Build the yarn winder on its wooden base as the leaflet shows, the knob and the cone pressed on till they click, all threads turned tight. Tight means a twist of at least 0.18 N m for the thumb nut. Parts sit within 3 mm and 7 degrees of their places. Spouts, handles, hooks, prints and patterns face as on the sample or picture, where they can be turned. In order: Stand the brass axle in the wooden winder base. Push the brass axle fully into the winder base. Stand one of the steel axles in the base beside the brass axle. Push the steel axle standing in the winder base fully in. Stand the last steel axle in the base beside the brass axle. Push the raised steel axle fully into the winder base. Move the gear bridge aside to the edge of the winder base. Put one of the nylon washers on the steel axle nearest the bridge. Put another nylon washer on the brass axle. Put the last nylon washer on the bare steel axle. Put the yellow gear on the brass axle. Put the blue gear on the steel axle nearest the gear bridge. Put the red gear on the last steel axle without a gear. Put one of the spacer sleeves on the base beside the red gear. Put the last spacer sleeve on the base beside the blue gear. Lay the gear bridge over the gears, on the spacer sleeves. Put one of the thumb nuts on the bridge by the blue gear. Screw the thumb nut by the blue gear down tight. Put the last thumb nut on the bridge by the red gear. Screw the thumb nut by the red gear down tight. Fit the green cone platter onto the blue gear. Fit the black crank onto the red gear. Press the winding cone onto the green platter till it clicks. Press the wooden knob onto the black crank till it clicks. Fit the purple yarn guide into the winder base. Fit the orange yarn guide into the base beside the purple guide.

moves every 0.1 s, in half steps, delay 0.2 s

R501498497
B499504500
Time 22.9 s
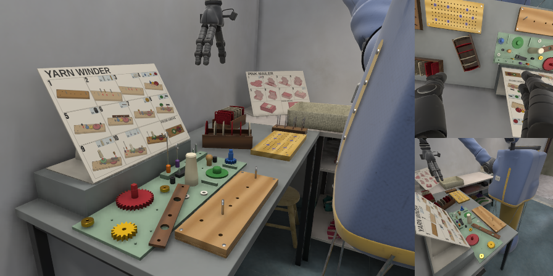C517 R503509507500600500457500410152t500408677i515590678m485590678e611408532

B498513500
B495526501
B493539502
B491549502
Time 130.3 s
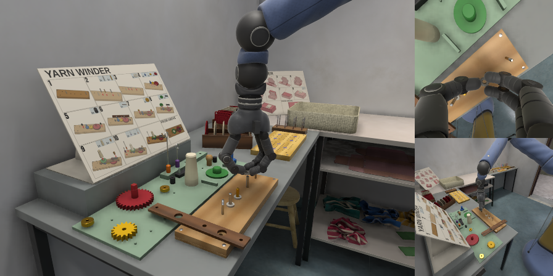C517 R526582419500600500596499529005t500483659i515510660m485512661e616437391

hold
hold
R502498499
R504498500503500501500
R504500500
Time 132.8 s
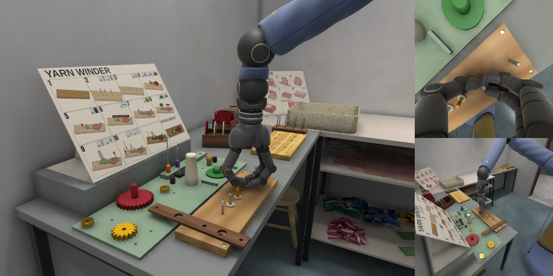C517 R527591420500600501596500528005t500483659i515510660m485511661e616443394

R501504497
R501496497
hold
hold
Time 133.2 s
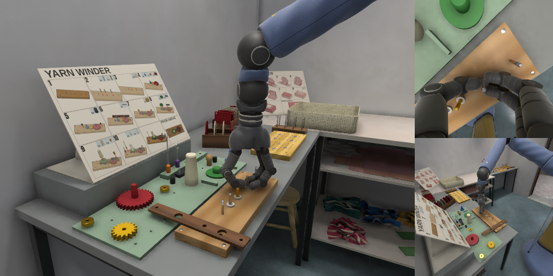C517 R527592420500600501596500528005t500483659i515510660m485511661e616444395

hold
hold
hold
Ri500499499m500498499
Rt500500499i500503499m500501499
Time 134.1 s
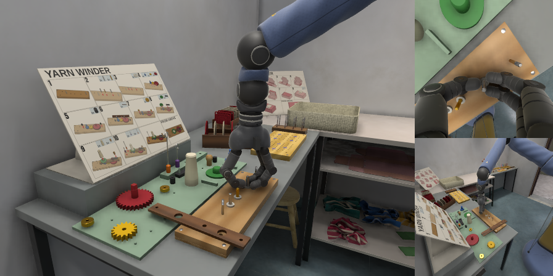C517 R527592420500600501596500528009t500482658i515514660m485514660e616444395

hold
hold
R501490497
R501480497
R501466497
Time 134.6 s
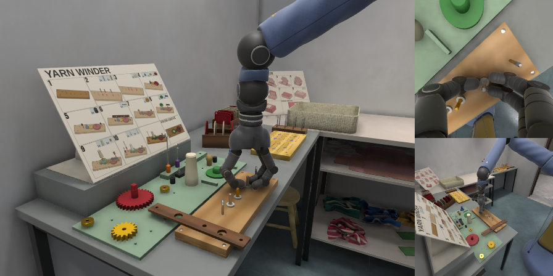C517 R527591420500600501596500528015t500480659i515518660m485518660e616444395

R501452497
R489438489
R472432477
R447444463500502500500t500492500i500508500m500508500
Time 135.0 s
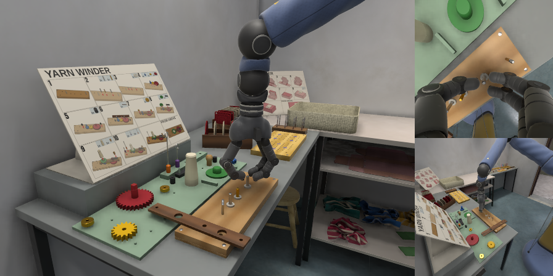C517 R527584420500600501596500528015t500480659i515518660m485518660e617440392

R426468447t500484500i500516500m500517500
R412488440499504498500t500483504i500517504m500518504
R409500437e412494517
R409504437498504501500e410492511
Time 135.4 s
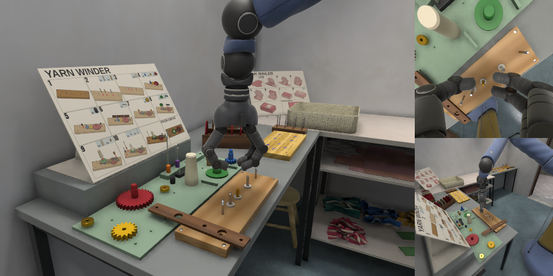C517 R514575411500600501596499527036t500470659i515528660m485529660e611435391

R411504436499504503500t500498501
R411502436499506503500
R409502437
R410504439499504503500
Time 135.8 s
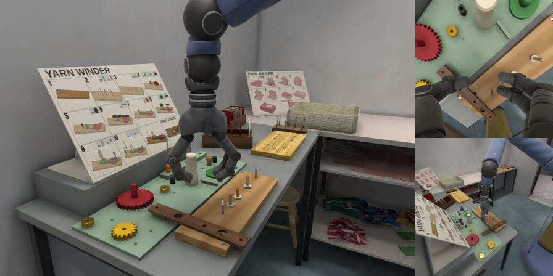C517 R495576398501600501597499524052t500462663i515536664m485537664e591432393

R410504439499504503500
R410504439501504502500
R410508439501504502500
R417520442499504503500e415528501
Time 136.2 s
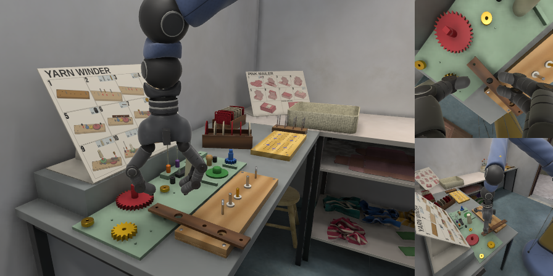C517 R475578384501600501598499521053t500462663i515536664m485537664e569429391

R430534452e432554518
R453542467499502503500e447552518
R476538483
R490524491
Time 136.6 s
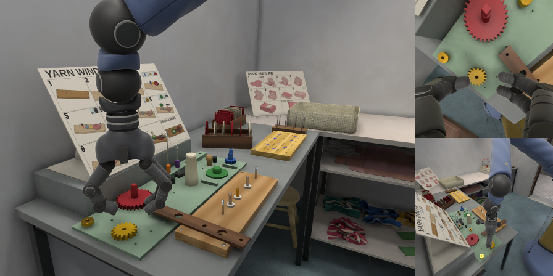C517 R458584373501600500598499519053t500461663i515536664m485537664e549433390

R499510496
hold
hold
hold
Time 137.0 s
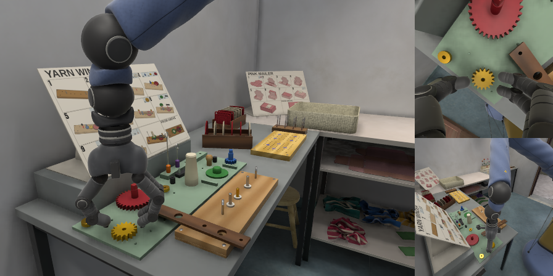C517 R456589372500600500598500519053t500461663i515536664m485537664e543437391

hold
R500512494
R496526491
R496530491
R499520496
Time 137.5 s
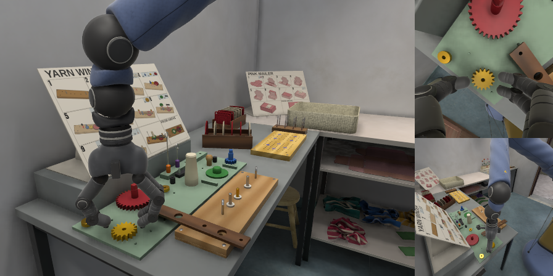C517 R456590371500600500598500519053t500461663i515536664m485537664e543437391

R503510497500502500500
Rt500505496i500496496m500495496
Rt500506497i500495497
Rt500505497m500495497
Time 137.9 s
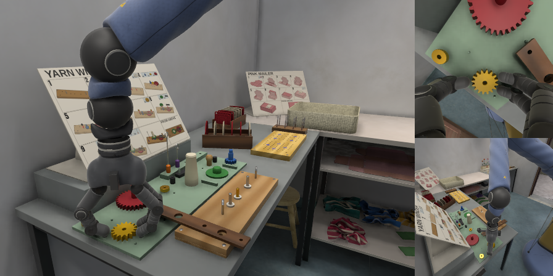C517 R455595371500600500598500518053t500461662i515536664m485537663e540439391

Rt500498502i500501500m500501500
Rt500501501i500499500m500499500
Rt500505500i500496499m500496499
Rt500508498i500494498m500494498
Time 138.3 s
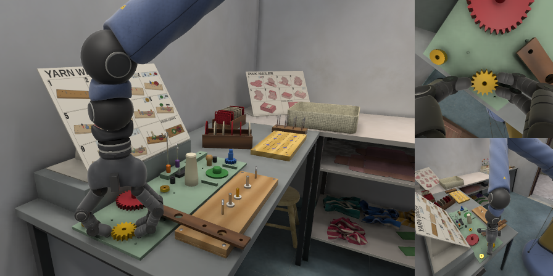C517 R455596371500600500598500518046t500465659i515533661m485534660e539440391

hold
Rt500510495i500491497m500491497
hold
Rt500509496
